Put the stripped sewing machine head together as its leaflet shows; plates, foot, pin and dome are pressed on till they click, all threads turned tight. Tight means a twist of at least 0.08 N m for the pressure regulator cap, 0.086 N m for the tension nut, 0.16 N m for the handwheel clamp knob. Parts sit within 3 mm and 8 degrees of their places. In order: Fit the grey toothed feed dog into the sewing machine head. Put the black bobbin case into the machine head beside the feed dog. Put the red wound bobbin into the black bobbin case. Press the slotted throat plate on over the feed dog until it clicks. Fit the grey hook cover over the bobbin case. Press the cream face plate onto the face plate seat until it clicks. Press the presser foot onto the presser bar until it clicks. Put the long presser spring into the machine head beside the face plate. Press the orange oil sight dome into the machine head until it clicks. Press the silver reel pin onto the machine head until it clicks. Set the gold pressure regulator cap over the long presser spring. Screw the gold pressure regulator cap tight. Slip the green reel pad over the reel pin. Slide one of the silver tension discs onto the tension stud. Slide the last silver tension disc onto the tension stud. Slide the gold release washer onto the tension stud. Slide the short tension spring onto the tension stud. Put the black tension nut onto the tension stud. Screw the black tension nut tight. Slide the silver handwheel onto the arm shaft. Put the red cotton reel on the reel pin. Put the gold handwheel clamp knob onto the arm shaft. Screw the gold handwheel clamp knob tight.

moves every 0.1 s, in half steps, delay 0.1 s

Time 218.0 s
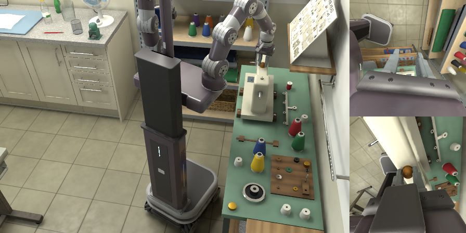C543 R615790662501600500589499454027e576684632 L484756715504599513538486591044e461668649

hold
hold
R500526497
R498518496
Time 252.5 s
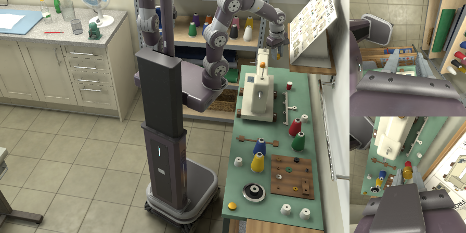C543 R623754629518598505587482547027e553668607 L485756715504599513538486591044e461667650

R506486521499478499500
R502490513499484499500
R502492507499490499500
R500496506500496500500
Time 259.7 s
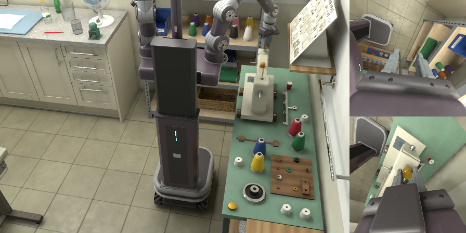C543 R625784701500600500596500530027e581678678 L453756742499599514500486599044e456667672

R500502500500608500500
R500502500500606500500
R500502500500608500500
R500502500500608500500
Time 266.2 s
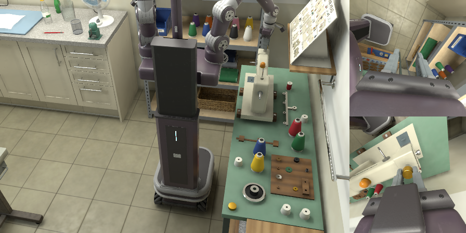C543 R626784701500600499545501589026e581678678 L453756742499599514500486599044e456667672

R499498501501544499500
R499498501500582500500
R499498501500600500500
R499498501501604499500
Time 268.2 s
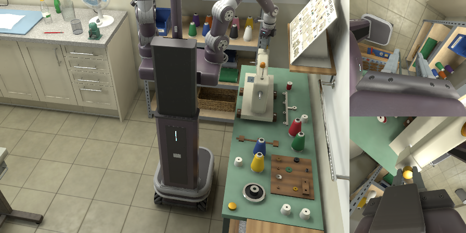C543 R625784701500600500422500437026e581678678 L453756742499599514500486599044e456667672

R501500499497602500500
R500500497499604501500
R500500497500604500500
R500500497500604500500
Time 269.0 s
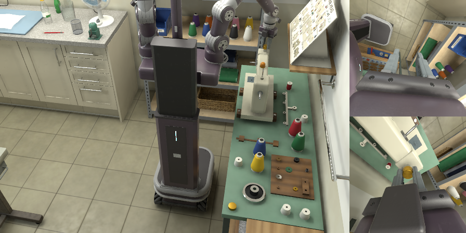C543 R626784701500600500432500573026e581678678 L453756742499599514500486599044e456667672

hold
R499500499500500500500
hold
R499500499500500500510
hold
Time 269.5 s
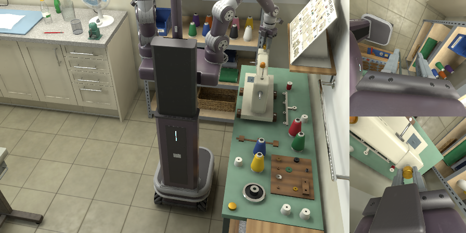C543 R626784701500600500435500576026e581678678 L453756742499599514500486599044e456667672

hold
hold
R499498499500492500500
R500498500500458500500e503496503
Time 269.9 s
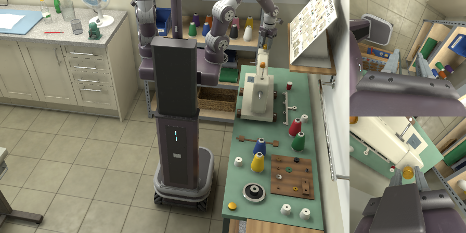C543 R626784701500600500434500575036e581679678 L453756742499599514500486599044e456667672

R500498500500420500500
R500498500500402500500
R497498500500398500500
R497498500500400500500
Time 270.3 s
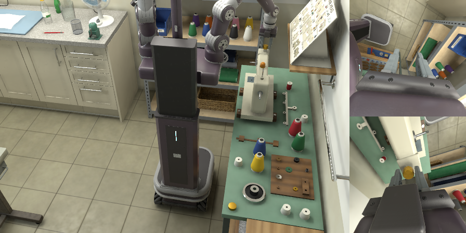C543 R626784701500600499401500516036e582678678 L453756742499599514500486599044e456666673

R499498499501400501500
R499498499501398501500
R499498499500400500500
R499498499500400500500
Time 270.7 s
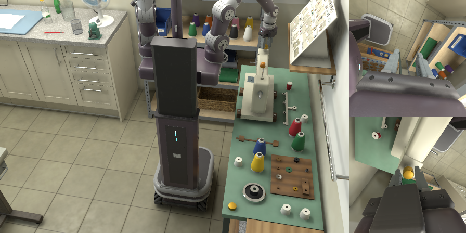C543 R626784701500600499413500451036e582678678 L453756742499599514500486599044e456666673

R499498499501400501500
R499500499501398501500
R500500500500400500500
R499498501500398500500
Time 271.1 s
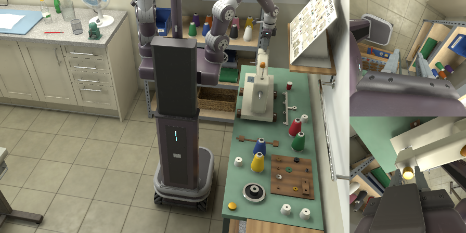C543 R626784701500600500480500402036e582678678 L453756742499599514500486599044e456666673

R497498500500398500500
R499498499500400500500
R499498499500400500500
R499498499500398500500
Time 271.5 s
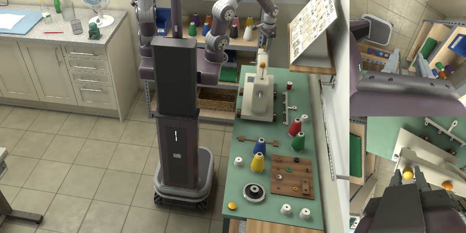C543 R626784701500600500554499416036e581678678 L453756742499599514500486599044e456666673

R499498499500398500500
R497498500501398501500
R497500500501400501500
R499500499500400500500
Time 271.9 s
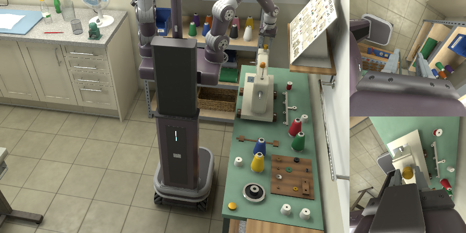C543 R626784701500600500597500477036e581678678 L453756742499599514500486599044e456666673

R499498499500398500500
R499498499500398500500
R500498500501400499500
R499498501501400499500
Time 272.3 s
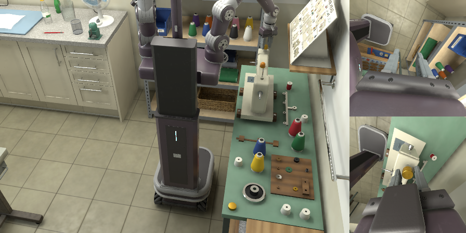C543 R626784701500600500590500543036e581678678 L453756742499599514500486599044e456666673

R497498500500404500500
R499498499500430500500
R499498499500458500500
R499500499500482500500
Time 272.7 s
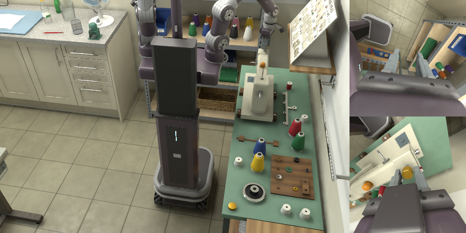C543 R626784701500600500547500588036e581678678 L453756742499599514500486599044e456666673

hold
hold
R499498499500500500464
hold
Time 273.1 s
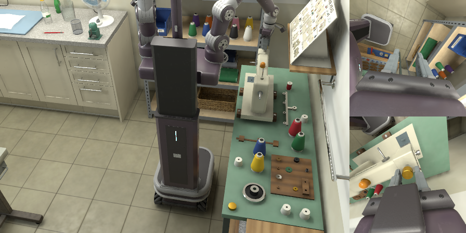C543 R626784701500600500546500589036e581678678 L453756742499599514500486599044e456666673

hold
hold
R499498501500508500500
R499498501500544500500
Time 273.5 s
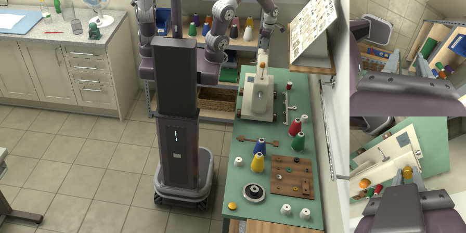C543 R626784701500600500548501588027e582678678 L453756742499599514500486599044e456666673

R499498501500582500500
R499498501500600500500
R499498501500602500500
R499498501499604499500
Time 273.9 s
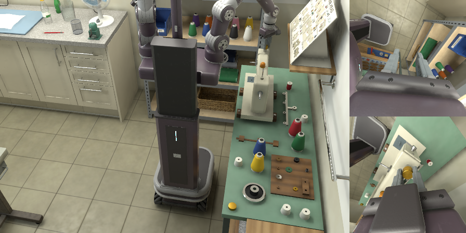C543 R625784701500600500589500546027e581678678 L453756741499599514500486599044e456666673

R500498500499604499500
R501498501500604500500
R501498501500604500500
R501498501499604499500
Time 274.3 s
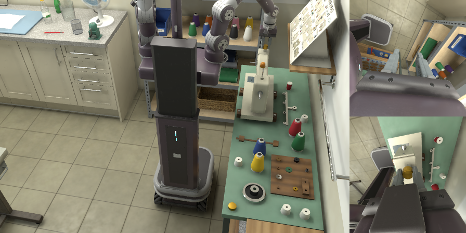C543 R625784701500600500596500471027e581678678 L453756742499599514500486599044e456666673

R501498501499604499500
R501498501499602499500
R501498501499602499500
R501498501499604499500
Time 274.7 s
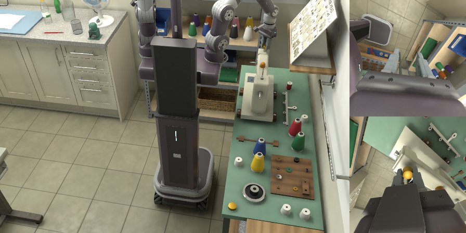C543 R625784701500600500547500411027e581678678 L453756742499599514500486599044e456666673

R501498501499604499500
R503498500499604499500
R503498500499602499500
R503498500499602499500
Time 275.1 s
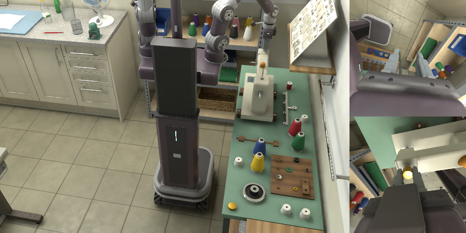C543 R625785701500600500471500404027e581678678 L453756742499599514500486599044e456666673

R501498499499604499500
R501498499497604500500
R501498499497604500500
R501498499497604500500
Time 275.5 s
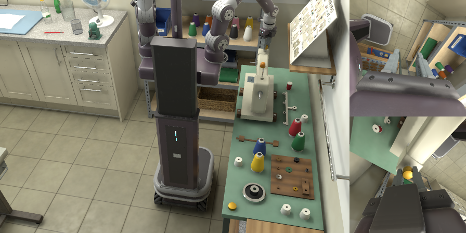C543 R625785701500600500407500463027e581678678 L453756742499599514500486599044e456666673

R501498499500602500500
R501498499500602500500
R501498499500602500500
R501498499500602500500
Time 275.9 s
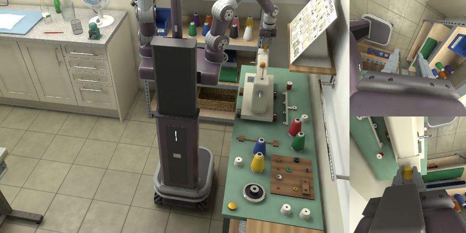C543 R625785701500600500408500538027e581678678 L453756742499599514500486599044e456666673

R499498499500596500500
R499498499500562500500
hold
hold
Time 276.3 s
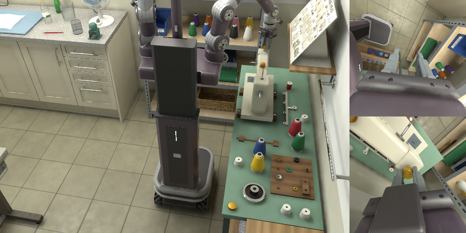C543 R626785701500600500435500576027e581678678 L453756742499599514500486599044e456666673

hold
R499498499500500500510
hold
hold
hold
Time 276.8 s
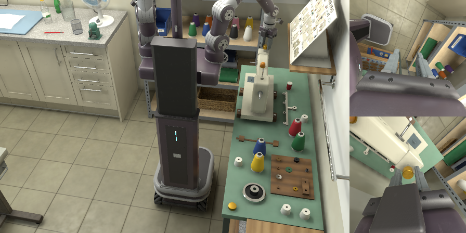C543 R626785701500600500435500576037e581678678 L453756742499599514500486599044e456666673

R500498500500478500500
R500498500500436500500
R499500499500408500500
R499500499500400500500
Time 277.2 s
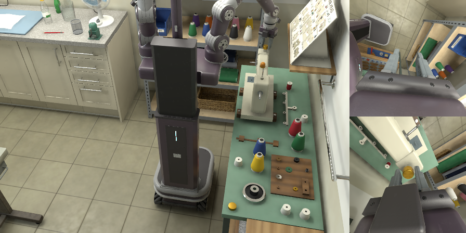C543 R626785701500600500414500552037e581678678 L453756742499599514500486599044e456666673

R497498500500400500500
R497498500500398500500
R499498499500398500500
R500498500500398500500
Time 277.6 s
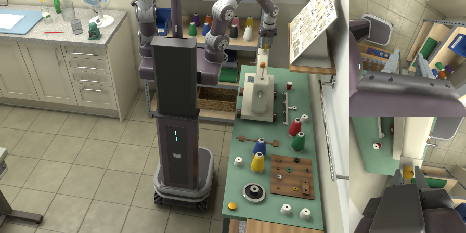C543 R626785701500600499402500478037e581678678 L453756742499599514500486599044e456666673

R500498500501398501500
R499498499501398501500
R499498499500400500500
R499498499500400500500
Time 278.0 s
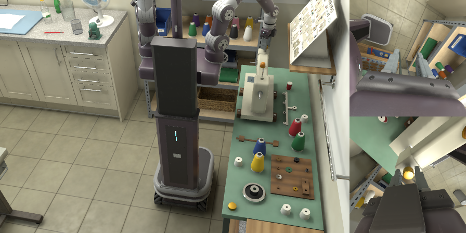C543 R626785701500600500445500416037e581678678 L453756742499599514500486599044e456666673

R497498500500398500500
R497500500500398500500
R499500499500398500500
R499498499500400500500
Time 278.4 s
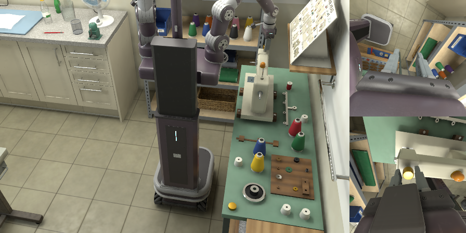C543 R626785701500600500519500402037e581678678 L453756742499599514500486599044e456666673

R500498500500400500500
R499498499500398500500
R499498499500398500500
R497498500500398500500
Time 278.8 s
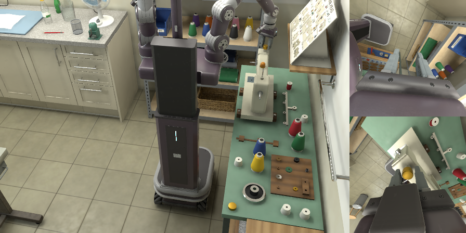C543 R626785701500600500587500451037e581678678 L453756742499599514500486599044e456666673

R497500500500400500500
R499500499500398500500
R500498500500400500500
R500498500500400500500
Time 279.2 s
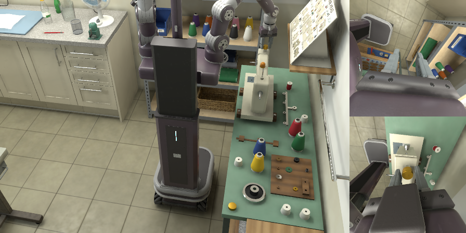C543 R626785701500600500597500525037e581679678 L453756742499599514500486599044e456666673

R499498499500400500500
R499498499500400500500
R497498500500416500500
R497498500500444500500
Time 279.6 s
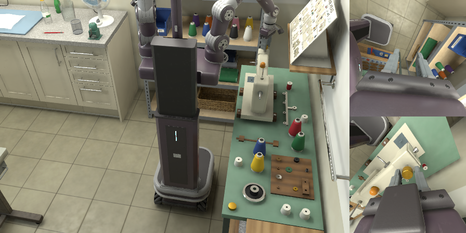C543 R626785701500600499556501583037e581679678 L453756742499599514500486599044e456666673

R499498499500472500500
hold
hold
R500498500501500499463
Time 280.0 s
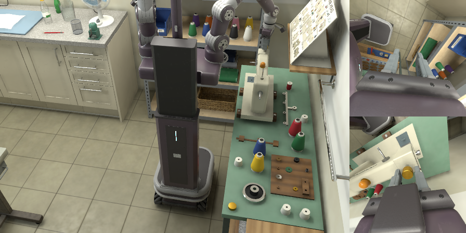C543 R626785701500600499546501589037e581679678 L453756742499599514500486599044e456666673

hold
hold
hold
R499498501500508500500
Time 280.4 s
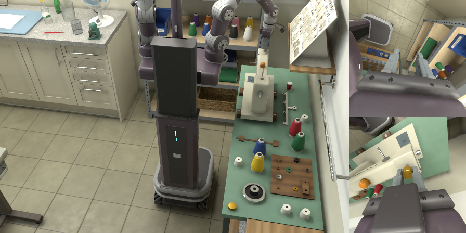C543 R626785701500600500545500589027e581679678 L453756742499599514500486599044e456666673

R499498501500544500500
R499498501500582500500
R499500501500600500500
R499500501500604500500
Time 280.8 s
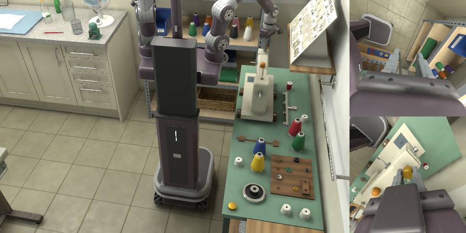C543 R626785701500600500583500556027e581679678 L453756741499599514500486599044e456666673

R500500503500606500500
R500500503500604500500
R500500503500606500500
R500500503500606500500
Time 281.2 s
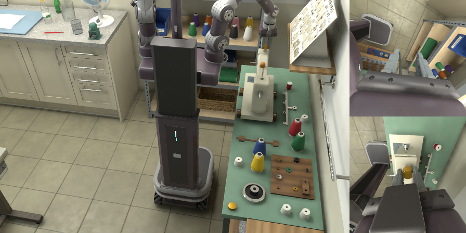C543 R625785701500600500600500490027e581679678 L453756741499599514500486599044e456666673

R501500501500604500500
R501500501500604500500
R501500501499604499500
R501500501499606499500
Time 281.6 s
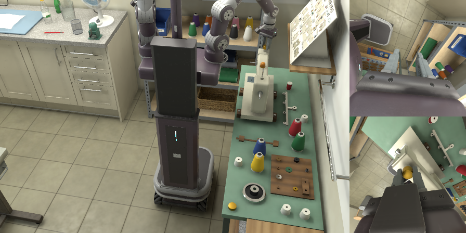C543 R625785701500600500563500423027e581679678 L452756742499599514500486599044e456666673

R501500501500604500500e506496505 Le500502500
R501500501500604500500
R503500500499604501500
R503500500497606500500
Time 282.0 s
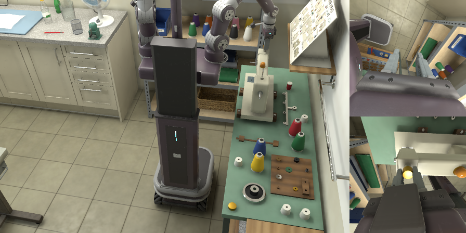C543 R625785701500600500481500402027e582678678 L453756742499599514500486599044e456666673

R503500500499604499500
R503500500499606499500
R503500500499606499500
R501500499499604499500
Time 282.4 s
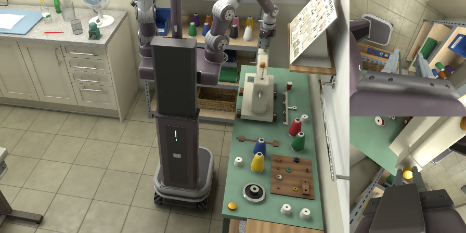C543 R625785701500600500422500437027e582678678 L453756742499599514500486599044e456666673

R501500499500604500500
R501500499500604500500
R501500499499604501500
R501500499499604501500
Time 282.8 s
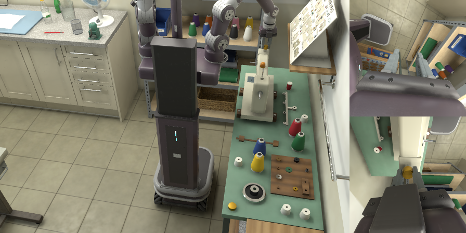C543 R625785701500600500400500509027e582678678 L453756742499599514500486599044e456666673

R501500499499604501500
R500500497499596501500
R499500499500562500500
R499500499500524500500
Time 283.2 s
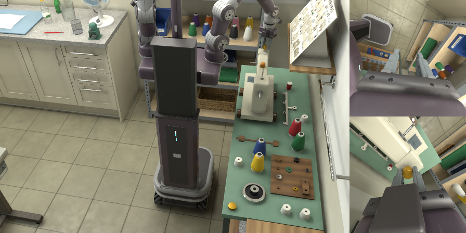C543 R626785701500600500433500575027e582678678 L453756742499599514500486599044e456666673

hold
hold
R499500499500498500510
R499500499500498500509
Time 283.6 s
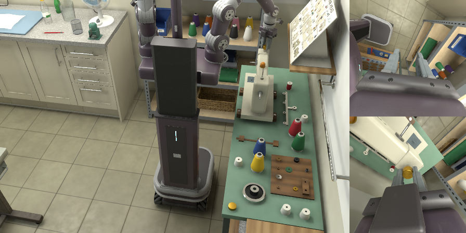C543 R626785701500600500435500576028e582678678 L453756742499599514500486599044e456666673

R500500500500500500500
R500498500
R499498499500494500500
R499498499500458500500
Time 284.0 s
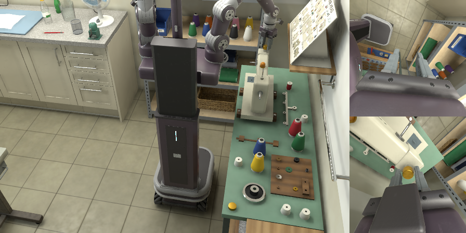C543 R626785701500600500434500575036e582678678 L453756742499599514500486599044e456666673

R497498500500420500500
R497498500500402500500
R499498499500398500500
R500498500500400500500
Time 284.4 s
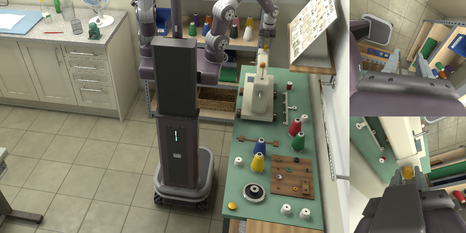C543 R626785701500600499401500516036e582678678 L453756742499599514500486599044e456666673

R500498500500398500500
R499498499501398501500
R499498499501400501500
R499498499500398500500
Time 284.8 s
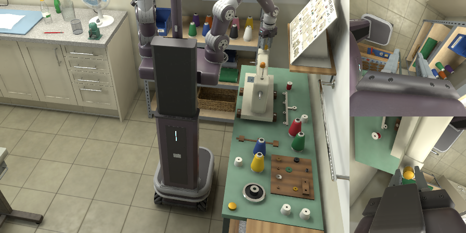C543 R626785701500600499413500451036e582678678 L453756742499599514500486599044e456666673

R497498500500398500500
R497498500500398500500
R500498500500400500500
R500500500501398501500
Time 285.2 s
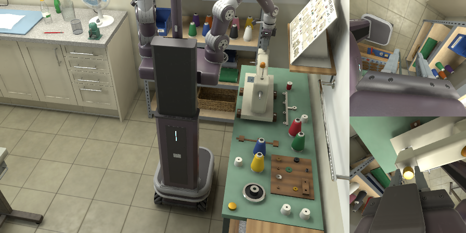C543 R626785701500600499480499402036e582678678 L453756742499599514500486599044e456666673

R499500499501398501500
R499498499500400500500
R499498499500400500500
R497498500500400500500
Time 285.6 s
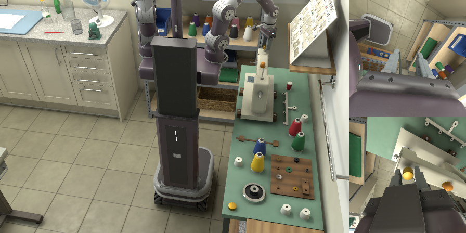C543 R626785701500600500546500411036e582678678 L453756742499599514500486599044e456666673

R497498500500398500500
R499498499500398500500
R499498499500400500500
R499500499500400500500
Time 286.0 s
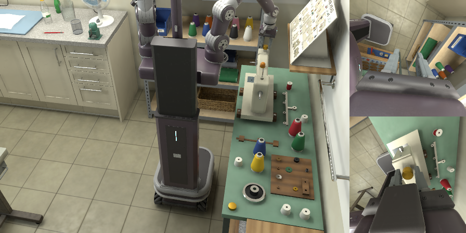C543 R626785701500600500595500468036e582678678 L453756742499599514500486599044e456666673

R499500499500398500500
R500498500501400501500
R499498501501398501500
R497498500501398499500
